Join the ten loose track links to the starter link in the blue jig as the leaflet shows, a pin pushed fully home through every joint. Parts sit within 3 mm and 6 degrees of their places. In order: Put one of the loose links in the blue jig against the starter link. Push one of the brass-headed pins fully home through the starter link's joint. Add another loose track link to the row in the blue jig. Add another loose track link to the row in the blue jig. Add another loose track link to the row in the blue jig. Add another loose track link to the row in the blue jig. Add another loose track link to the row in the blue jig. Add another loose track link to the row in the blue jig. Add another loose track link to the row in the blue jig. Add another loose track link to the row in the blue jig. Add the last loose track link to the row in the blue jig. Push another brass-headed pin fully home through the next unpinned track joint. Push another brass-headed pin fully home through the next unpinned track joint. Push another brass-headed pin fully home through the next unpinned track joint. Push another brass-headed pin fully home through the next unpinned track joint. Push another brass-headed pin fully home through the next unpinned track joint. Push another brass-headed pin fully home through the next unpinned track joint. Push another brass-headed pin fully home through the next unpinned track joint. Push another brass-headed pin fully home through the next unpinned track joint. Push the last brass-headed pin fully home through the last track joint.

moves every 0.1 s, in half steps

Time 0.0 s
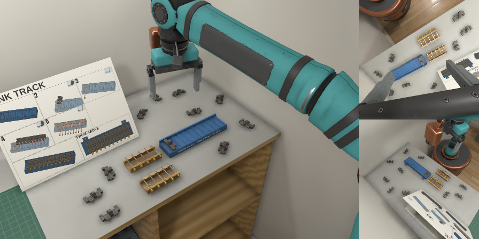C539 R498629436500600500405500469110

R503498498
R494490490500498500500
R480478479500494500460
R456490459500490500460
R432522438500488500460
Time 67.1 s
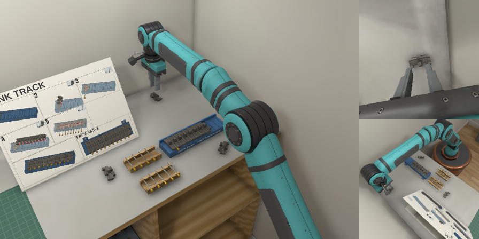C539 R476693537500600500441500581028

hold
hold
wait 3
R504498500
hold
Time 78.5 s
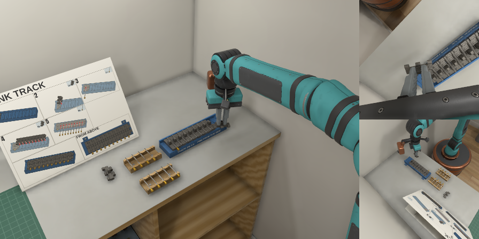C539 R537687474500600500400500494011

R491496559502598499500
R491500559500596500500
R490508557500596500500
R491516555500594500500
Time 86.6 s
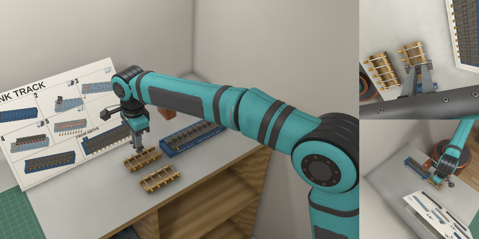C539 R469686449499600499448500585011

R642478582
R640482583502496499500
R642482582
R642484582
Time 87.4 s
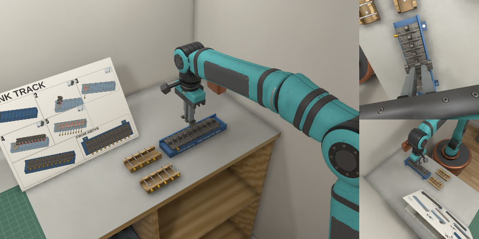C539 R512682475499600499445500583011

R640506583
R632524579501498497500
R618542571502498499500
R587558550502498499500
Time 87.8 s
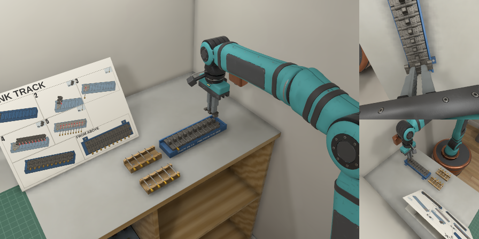C539 R532685488500600499444500583011

R551562530502498499500
R523546512
hold
hold
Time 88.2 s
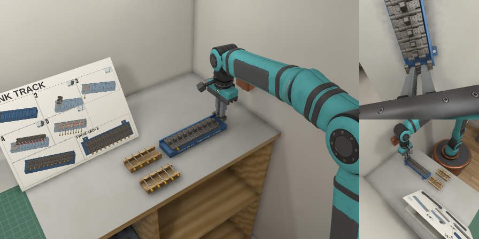C539 R539693492500600500443500582011

hold
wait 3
R500498500
hold
hold
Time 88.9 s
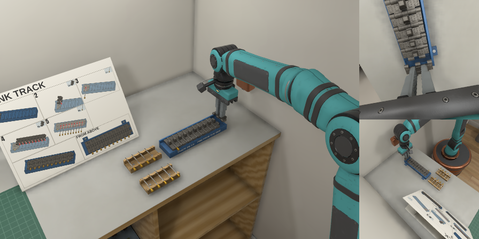C539 R539693492500600500443500582011

R499506498
R501512497
R501518497
R500516496
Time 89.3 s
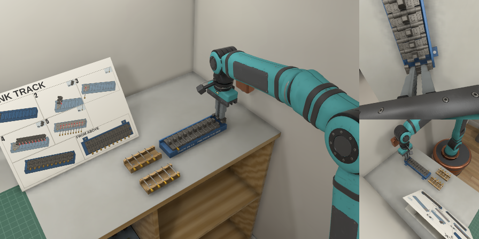C539 R539696492500600500443500582011

R497510495
R491504494
R490500492
R490500492
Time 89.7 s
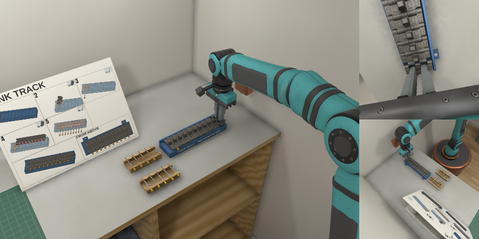C539 R538697491500600500443500582011

R492502495
R495504496
hold
hold
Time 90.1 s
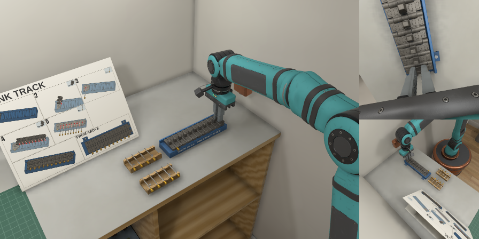C539 R537698491500600500443500582011

hold
R500500500500500500511
hold
hold
hold
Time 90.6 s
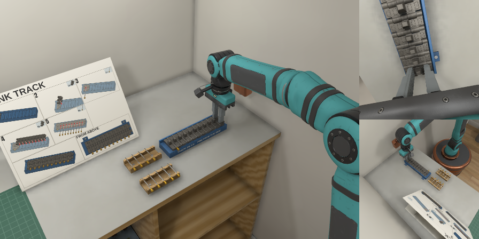C539 R537698491500600500443501582022

R501492497500498500500
R500466496500492500500
R494436490502484499493
R469416465506462494500
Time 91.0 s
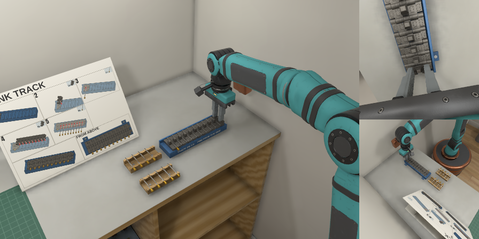C539 R536694491500600500440500580015

R440414436511440491500
R410434410514422489500
R393452394517416490500
R387474388517414490500
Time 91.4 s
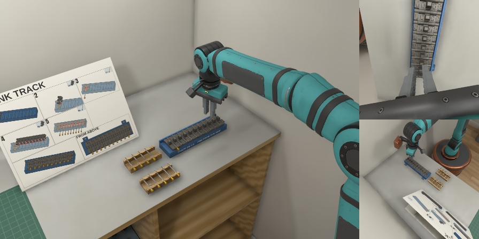C539 R525683479505600507416500554015

R384488386516414492500
R381498385518412496500
R378506385518412499500
R378512385519412500500
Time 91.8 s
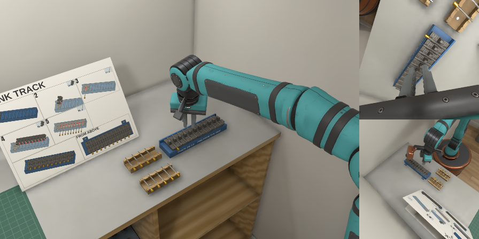C539 R507682462502598519400501509015

R375520387518412503500
R379538393518414506500
R387554407517418508500
R414564435512432509500
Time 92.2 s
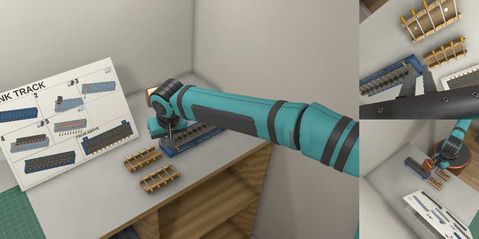C539 R487687445490596527407501463015

R443564464510448508500
R473548486504470507500
hold
hold
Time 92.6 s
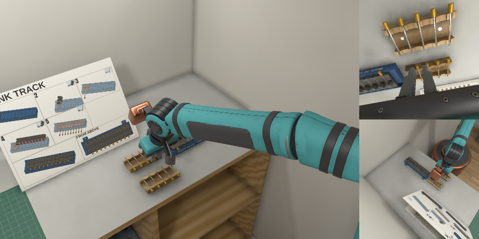C539 R480696440481594528418501443015

hold
R502498499
hold
R504504502
R505516509
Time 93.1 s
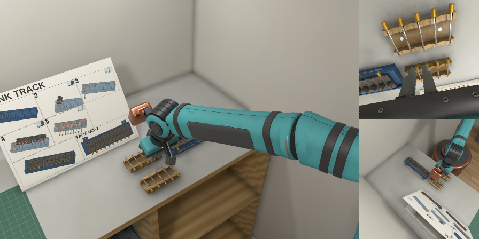C539 R480696440480594528418500443015

R506526513
R504530514
R501526509
R499518505
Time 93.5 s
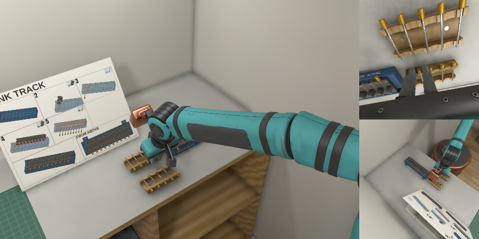C539 R480701442480594528418500443015

hold
hold
hold
R502498499500498500485
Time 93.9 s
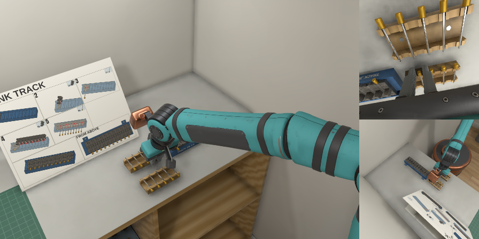C539 R480702443480594528418500443015

hold
hold
hold
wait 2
R509472499501500502500
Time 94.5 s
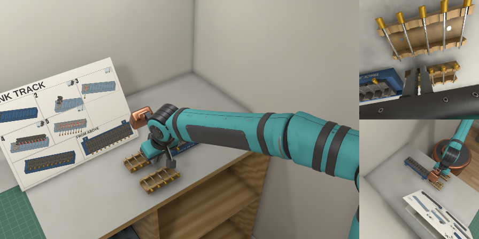C539 R480702443480594528419500442006

R519448500500500504500
R557436501502498511500
R596444500501496513500
R631468493
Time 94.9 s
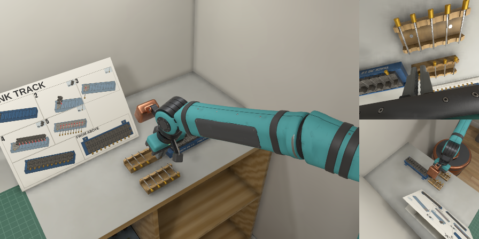C539 R486695443476593528419497441006

R646490482501498506500
R643514476501502497500
R630530479499504491500
R588538498499504487500
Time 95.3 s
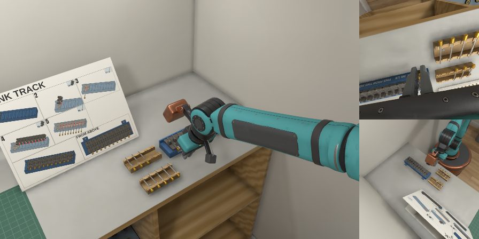C539 R508695440475593528419496441006

R544538518
R511528522499502491500
hold
hold
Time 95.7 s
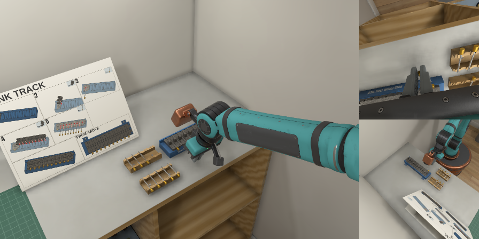C539 R513700443480594527418500442006

hold
hold
R500498500
R498498501
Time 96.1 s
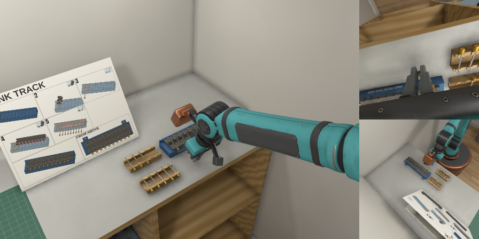C539 R513700443480594528418500442006

R498498504
R495498508
R495498510
R490498518
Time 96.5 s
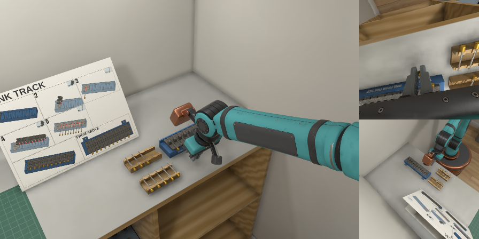C539 R512700445480594528418500442006

R484498524
R478498532
R473496540
R471496541
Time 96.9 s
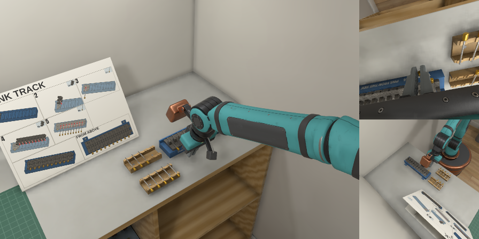C539 R509700450480594528418500442006

R473496540
R477496535
R482498528
R486498520
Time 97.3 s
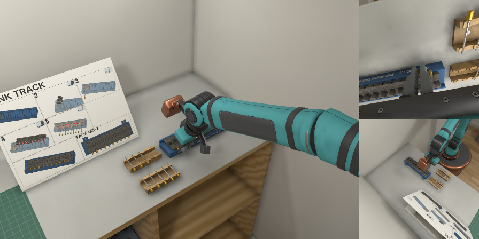C539 R505700455480594528418500442006

hold
hold
hold
hold
R499498503501500502510
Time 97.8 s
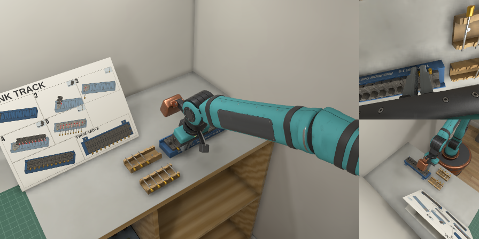C539 R504700456481594527418500442006

R499498503501500502506
hold
hold
R501494497
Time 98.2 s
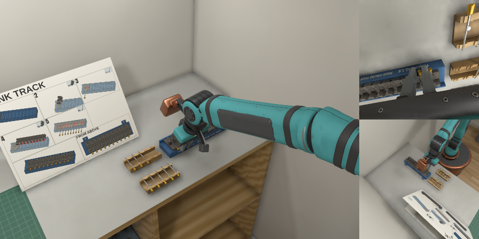C539 R504700456480594527418500442012

R508478486
R515460470501500502503
R514446435
R506446403
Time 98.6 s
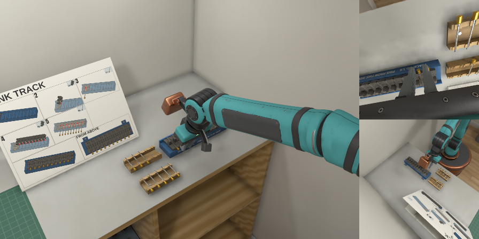C539 R506695451480594528418499442015

R493458378
R486472366502500499500
R478490368
R474506377
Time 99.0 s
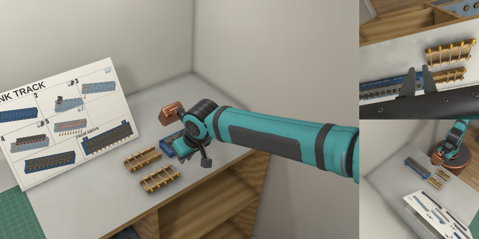C539 R503691431480594529418500442015

R476524411
R482534448
R489530478
hold
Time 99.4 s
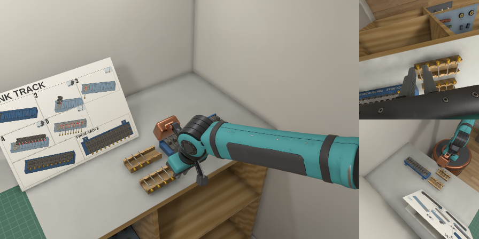C539 R500696422480594529418500442015

hold
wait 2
R504510507
R504522514
R503532517
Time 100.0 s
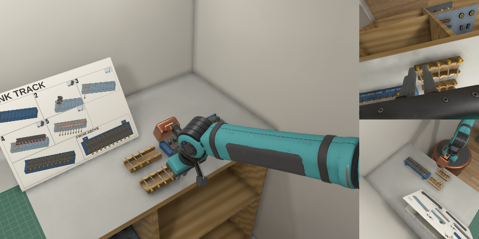C539 R501697423480594528418500442015

R501530513
R500522507
R499512503
R498506501500500500500
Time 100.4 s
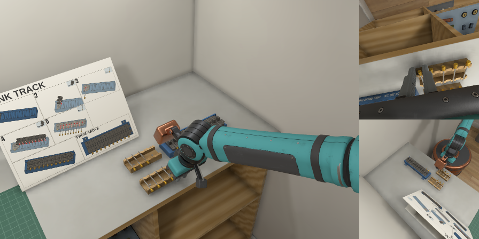C539 R500702425480594528418500442015

hold
hold
R502498499500500500485
hold
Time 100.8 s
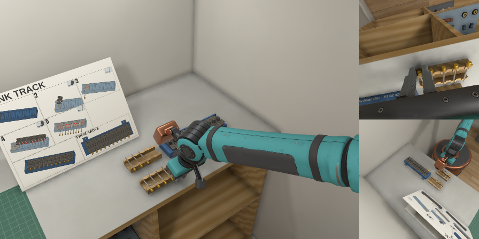C539 R500702425480594528418500442007

hold
hold
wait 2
R507470503
R519450512
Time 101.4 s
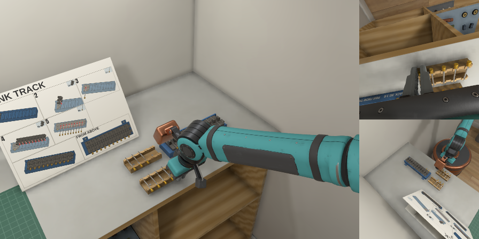C539 R500701425480594528418500442007

R551448537
R583470564
R602498587
R600516596
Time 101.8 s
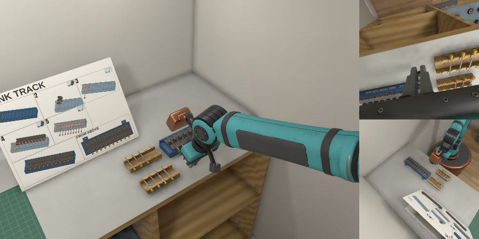C539 R512696435480594527418499442007

R569524587
R535524572
R509518546
hold
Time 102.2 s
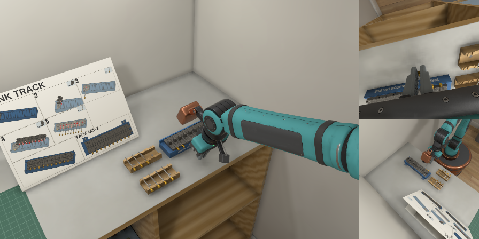C539 R518700446480594528418500442007

hold
hold
hold
R498498501
R498498504
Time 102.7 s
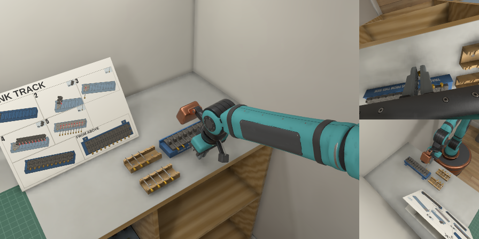C539 R518701447480594528418500442007

R495498508
R492498514
R486498520
R480498529
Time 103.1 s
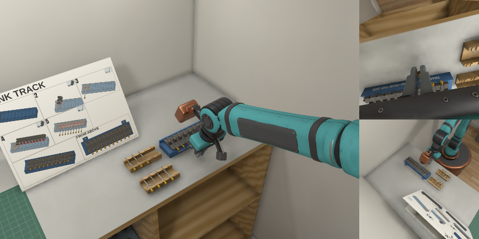C539 R516700449480594528418500442007

R475498536
R473496540
R474496542
R475496539
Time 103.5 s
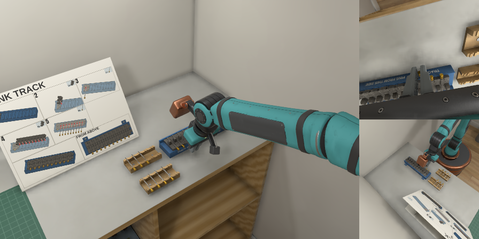C539 R512700455480594528418500442007

R478496532
R482498525
hold
hold
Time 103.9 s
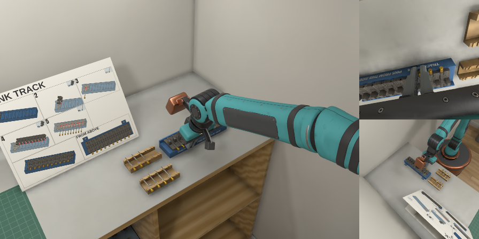C539 R509700459481594528418500442007

hold
R499498503
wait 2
R499498503501500502510
R499498503501500502506
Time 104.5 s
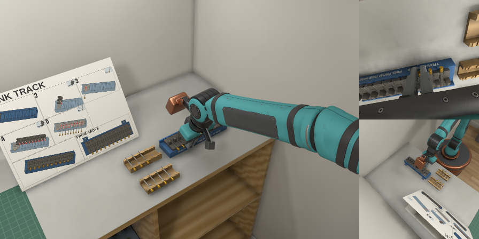C539 R509700459481594527418500442010

hold
hold
R504484491
R506462475
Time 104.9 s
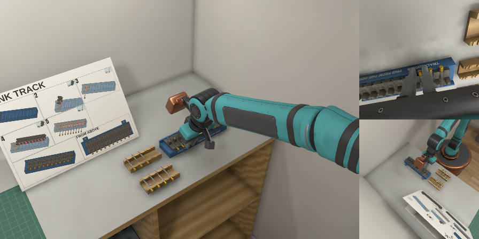C539 R509700459480594527418500442013

R488442453
R450438430500500500503
R407448416
R377466413500500500500
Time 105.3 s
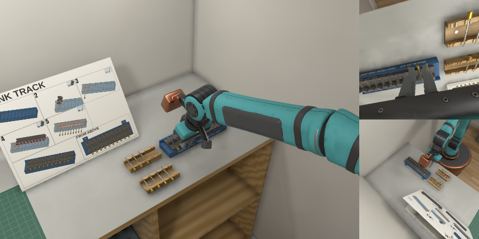C539 R503692451480594528418500442016

R363484417
R360502424
R377520441
R408536465
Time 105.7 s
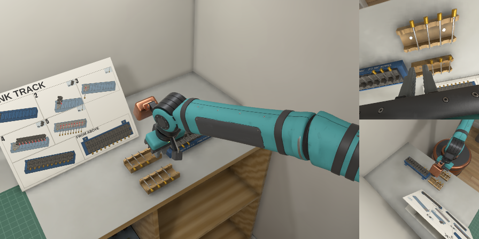C539 R482691439481594528418501442016

R446538484
hold
R493512500
hold
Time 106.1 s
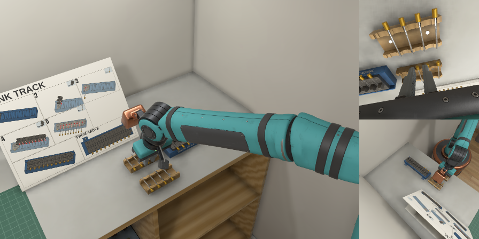C539 R475696437480594528418500442016

hold
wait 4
R504496500
hold
hold
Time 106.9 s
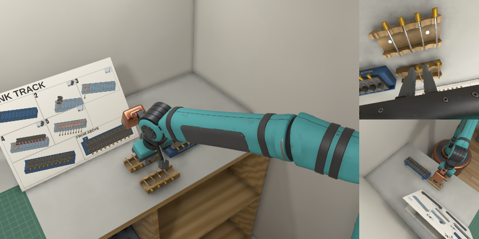C539 R475696437480594528418500442016

hold
hold
R503510505
R506522510
R504530514
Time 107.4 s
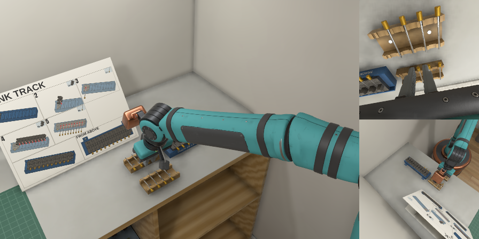C539 R475698438480594528418500442016

R502528511
R499520505
R499512503
hold
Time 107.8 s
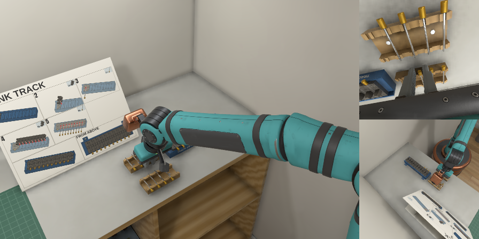C539 R475702439480594528418500442016

hold
hold
R502498499500500500484
hold
hold
